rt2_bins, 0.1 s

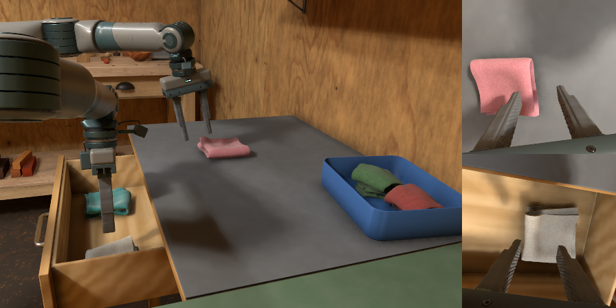R 570 -143 752, -1 -21 -98, -1 -98 21, 57. L 826 83 868, 20 1 -98, -98 -6 -20, 57. Base. Camera 566 -939 1203, 31 88 -35, 95 -32 3

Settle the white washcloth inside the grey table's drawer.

0 128 128 124 128 128 128 142 133 128 127 128 128 126 141 128 128 128
